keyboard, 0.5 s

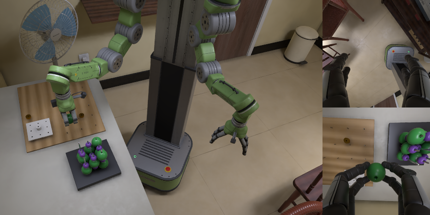R -329 989 802, 0 100 1, 46 1 -89, 25, tips 19 -21 146, 18 20 146, -18 19 145, -18 -20 145. L 385 1006 719, 0 100 0, -93 0 37, 126, tips 18 74 147, 18 -74 147, -18 -74 147, -18 74 147. Base. Camera 1993, 6 74 67, 100 -8 0

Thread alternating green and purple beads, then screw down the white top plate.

R> d49 r5 s90 e1 x15
